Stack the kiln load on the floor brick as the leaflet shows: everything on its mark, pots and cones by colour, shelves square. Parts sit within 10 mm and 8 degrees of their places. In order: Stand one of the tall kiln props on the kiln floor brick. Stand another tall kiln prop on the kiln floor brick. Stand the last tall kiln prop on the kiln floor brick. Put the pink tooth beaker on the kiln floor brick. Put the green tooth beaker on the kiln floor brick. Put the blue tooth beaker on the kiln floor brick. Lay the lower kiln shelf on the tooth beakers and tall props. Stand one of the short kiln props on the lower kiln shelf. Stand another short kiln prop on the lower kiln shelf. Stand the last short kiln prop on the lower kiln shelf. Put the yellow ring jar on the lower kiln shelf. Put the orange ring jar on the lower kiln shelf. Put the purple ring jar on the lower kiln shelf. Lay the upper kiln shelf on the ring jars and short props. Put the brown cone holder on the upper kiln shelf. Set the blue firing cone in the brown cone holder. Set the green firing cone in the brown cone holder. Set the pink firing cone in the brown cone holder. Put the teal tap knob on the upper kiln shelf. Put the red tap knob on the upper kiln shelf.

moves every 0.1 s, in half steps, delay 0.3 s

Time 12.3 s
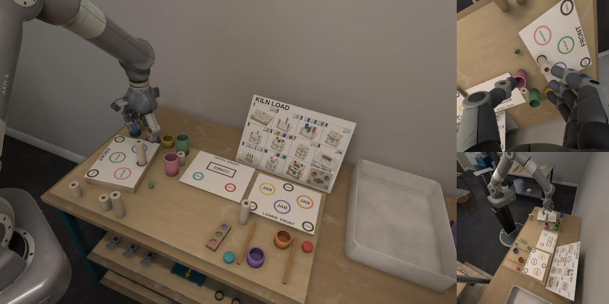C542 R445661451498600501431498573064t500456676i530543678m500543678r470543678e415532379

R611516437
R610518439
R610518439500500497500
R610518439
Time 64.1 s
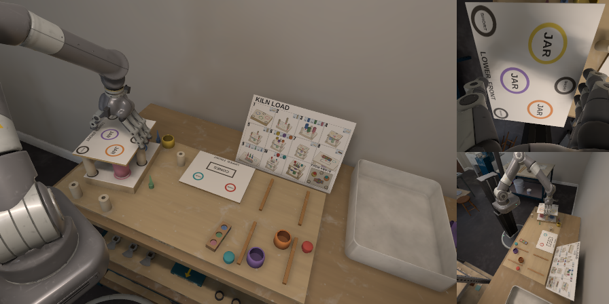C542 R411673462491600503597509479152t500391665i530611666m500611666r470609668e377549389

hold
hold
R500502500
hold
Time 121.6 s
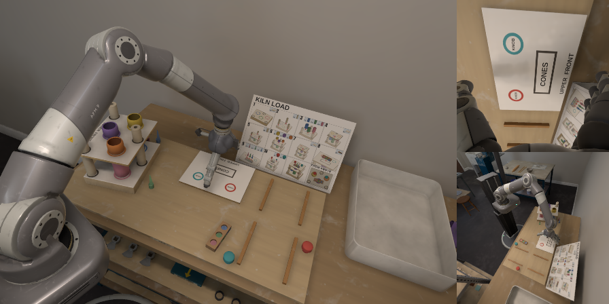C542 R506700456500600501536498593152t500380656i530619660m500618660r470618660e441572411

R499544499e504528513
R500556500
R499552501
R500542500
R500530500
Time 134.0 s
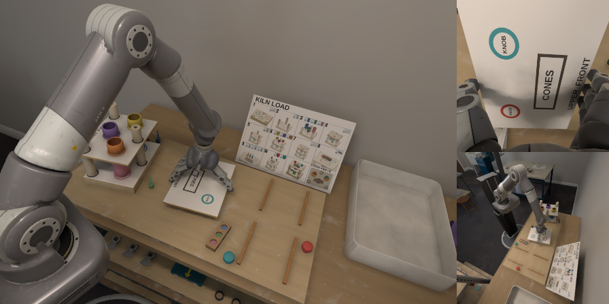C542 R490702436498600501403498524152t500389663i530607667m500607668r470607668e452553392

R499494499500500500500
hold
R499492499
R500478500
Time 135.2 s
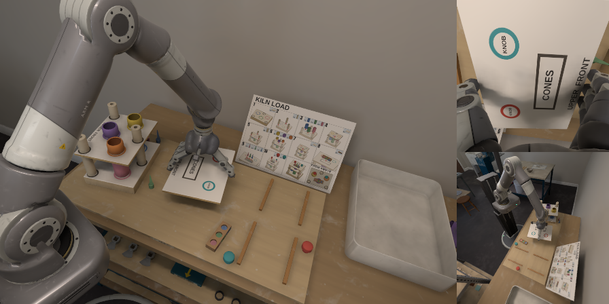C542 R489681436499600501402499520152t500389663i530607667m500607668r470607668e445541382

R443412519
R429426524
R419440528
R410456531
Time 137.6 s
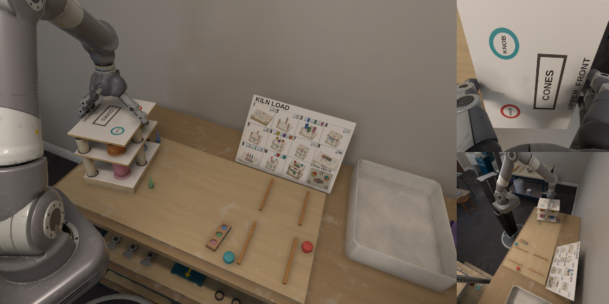C542 R410655464498600499402499520152t500389663i530607667m500607668r470607668e412534381

R499516496
R500516497
R500508500501498501500
hold
R500496497
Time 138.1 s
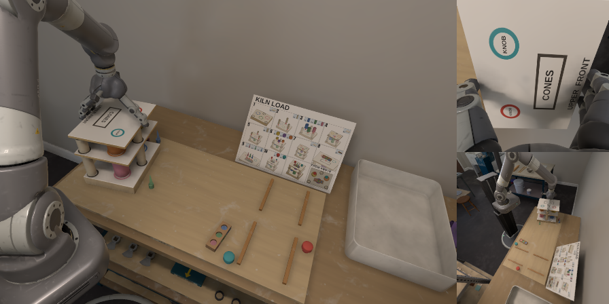C542 R410658464498600499402499520152t500389663i530607667m500607668r470606668e412534382

hold
hold
R499500499t500514508i500493504m500492504r500493504
Rt500505503i500498502m500497502r500498502
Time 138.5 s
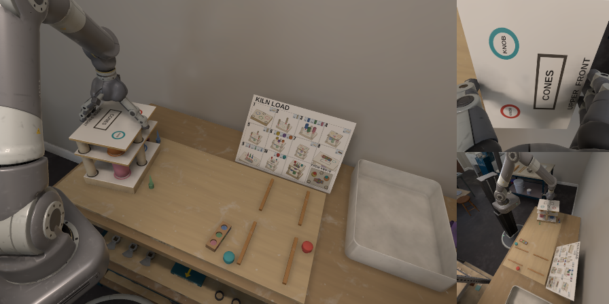C542 R410660464498600500402498520152t500389663i530607667m500607668r470606668e412535382

Rt500499499i500501499m500501499r500501499
Rt500498498i500502498m500502498r500502498
Rt500497497i500503497m500503497r500503497
Rt500496497i500505497m500505497r500505497
R501500499t500494495i500509495m500510494r500510494
Rt500496496
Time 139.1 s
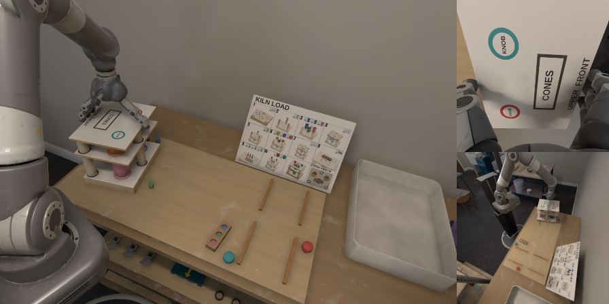C542 R410660464498600500402498519152t500386661i530608666m500608666r470608666e412535382

hold
Ri500502499
R500496500i500501499
R500482500i500501499
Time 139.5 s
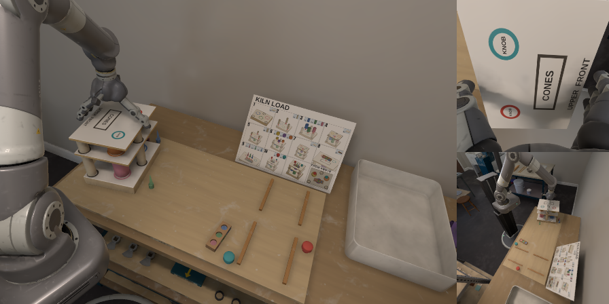C542 R410660464498600500402498519152t500382657i530617661m500617661r470617661e412535382

R500466500
R500456497
R501456499
R501470501
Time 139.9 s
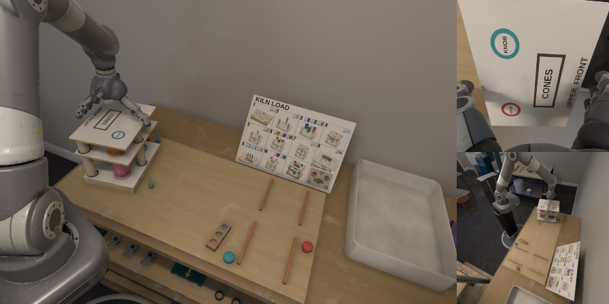C542 R410657464498600500402498519152t500381656i530618660m500618660r470618660e412534382

hold
hold
hold
R499500499
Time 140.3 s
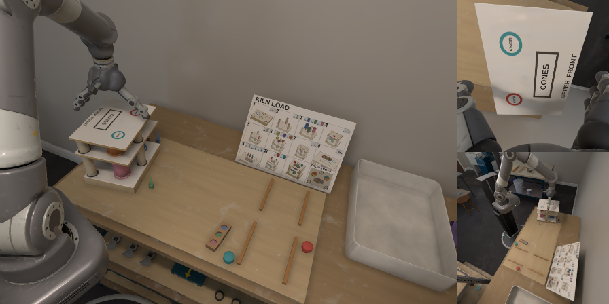C542 R410649464498600500402498519152t500381656i530618660m500618660r470618660e412532378

Rt500503504i500501499m500496503r500501499
Rt500511510i500502499m500488509r500502499
Rt500521517i500502500m500478515r500504499
Rt500524517i500506497m500477515r500506497
Ri500504498m500483510
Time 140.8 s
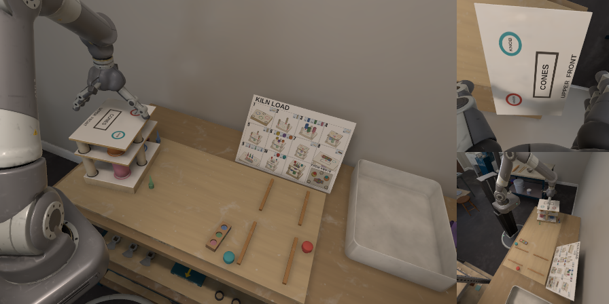C542 R410650464498600500402498520152t500382657i530618660m500616662r470618660e412532378

hold
hold
hold
R510480493500502500500t500505500m500495500
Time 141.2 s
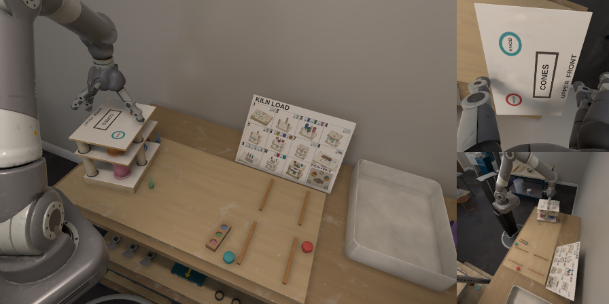C542 R410650464498600500402498519152t500405675i530624657m500592678r470625657e412532378

R524464482t500512500m500487500
R552466459500504500500t500511500
R581482437500508500500t500510499m500489499
R595496426500510500500t500508499m500489499
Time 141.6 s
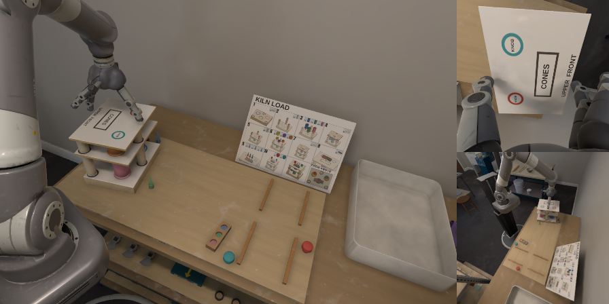C542 R412647463498600500402498520152t500410676i530624657m500587678r470625657e412531377

R602506422499510499500t500507500m500488500
R602512419499510499500t500507500m500487500
R601516420499510499500t500507500m500487501
R601520420499510499500t500507499m500487500
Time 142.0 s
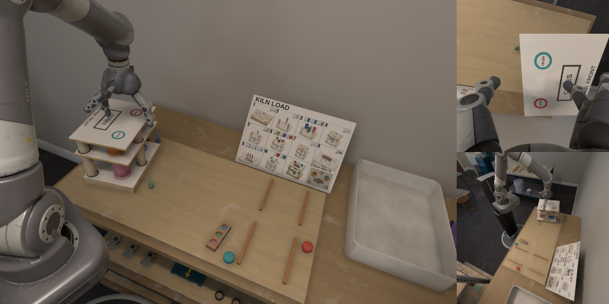C542 R429644449498600500403498526125t500423676i530624657m500571678r470625657e417526365

R601520423499510499500t500508499m500488500
R601518423499510499500t500508500m500489500e510496482
R601518420499510499500t500509500m500495500
R601520420499510499500t500510500m500496500
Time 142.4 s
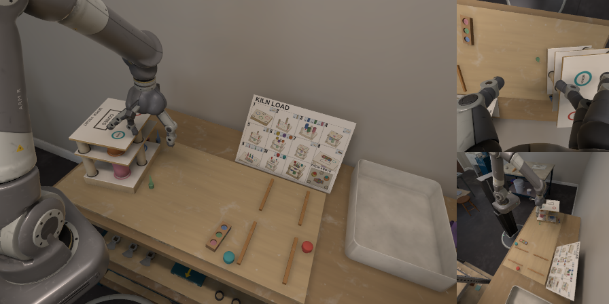C542 R452648431498600500406498533102t500431676i530624657m500556678r470625657e421523356

R602522422500510497500t500511500
R601524423500510497500t500510500
R598530423499510499500t500503500
R592546426499510499500t500503500i500498502m500490499r500498502
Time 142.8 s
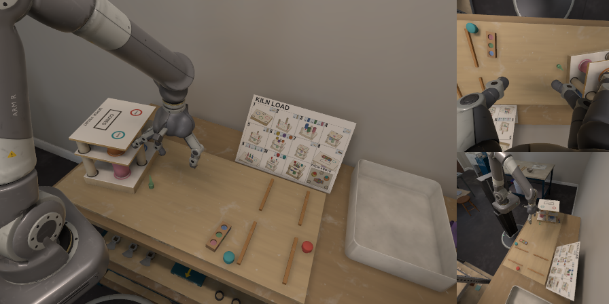C542 R474652413498600501408498540084t500441676i530624657m500548678r470625657e424523352

R589562431499510499500t500503500i500501500m500499500r500499500
R578580440500508497500t500506500i500499500m500494500r500499501
R563594451500506497500t500504500i500501499m500504500r500501499
R546608464r500504496e575550553
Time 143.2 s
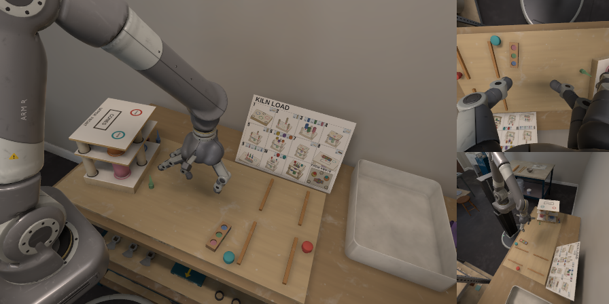C542 R495661396499600501412499547073t500447676i530624658m500543678r470625657e433525355

R530614479500502497500m500504500r500503497
R514602492i500504496
R503580497i500503497r500503497
R499550501
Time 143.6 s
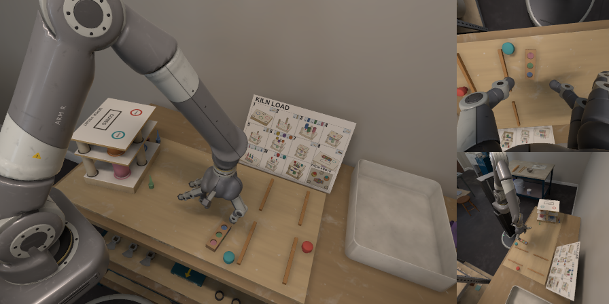C542 R508686386499600500414499551071t500451676i530622659m500545678r470623659e454537368

R497526503i500504496
R497510503i500504496
hold
hold
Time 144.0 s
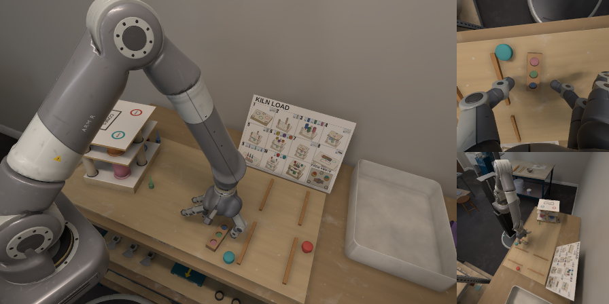C542 R509698385500600500414500551072t500451676i530622659m500546678r470622659e461543371

hold
hold
hold
R500500503
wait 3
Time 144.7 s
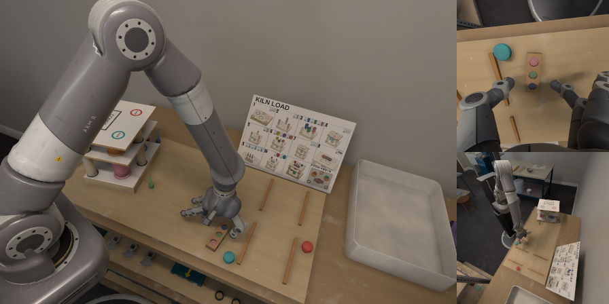C542 R509699385500600500414500551072t500451676i530622659m500546678r470622659e462544371

R499526501t500508500i500503498m500492500r500502498
R497550503t500512500m500488500
R499554501t500512500m500488500
R500544500t500512500m500488500r500503497
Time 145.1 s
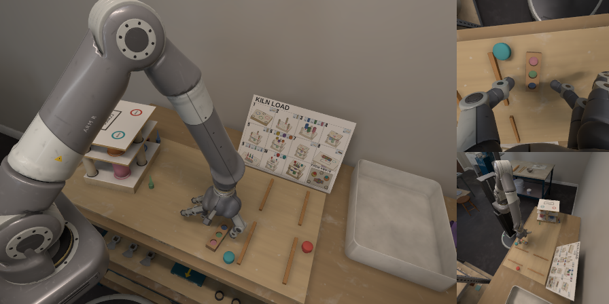C542 R509699386500600500414500550072t500451676i530622659m500546678r470622659e462544371

R499524501500500500500t500512500m500488500
Rt500505500m500498500
Rt500507498i500498502m500490497r500502498
R499500499t500514496i500493506m500480493r500499500
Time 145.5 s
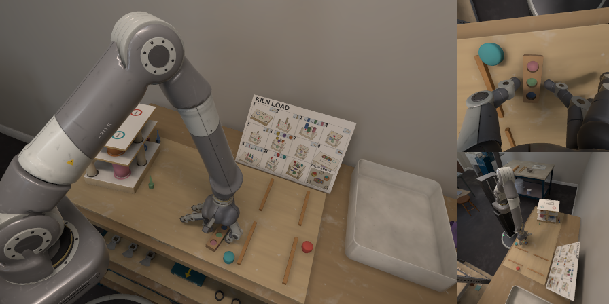C542 R508710386500600500414500551044t500464676i530624657m500531678r470621660e469550374

Rt500523492i500493506m500467487r500496503
R500496500t500524491i500492506m500467486r500494504
R500482500i500492506r500495503
R500462500500502500500i500492506m500467486r500497502
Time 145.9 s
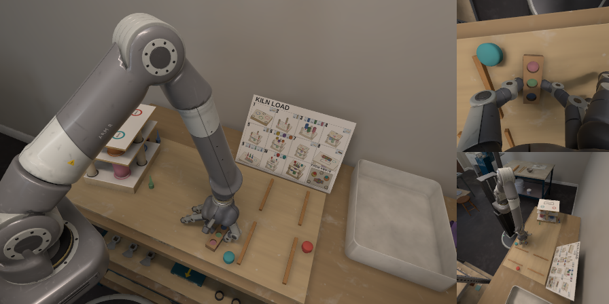C542 R508710386500600500414500551031t500470675i530621660m500524677r470617663e469551375

R497430503500504500500i500492505e449456490
R491404505500506500500i500492505r500502499e428442486
R480386514500514500500i500492505
R468380522499524501500i500492505
